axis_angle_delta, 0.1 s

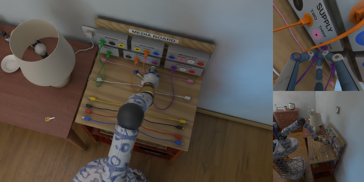R 706 -112 845, 83 -7 -56, 20 -90 40, 6, tips 0 -13 146, 4 2 142, -11 9 146. Base. Camera 92 -105 2248, 33 4 -94, 12 -99 0

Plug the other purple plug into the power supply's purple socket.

position: 0.5 0.0 0.0; rotation: -0.11 -0.81 -0.57 5.0; gripper: 0.1; thumb: 0.0 0.8 -0.4; index: -0.2 -0.2 -0.1; middle: 1.0 -0.9 -0.6
base: 0.0 0.0 0.0
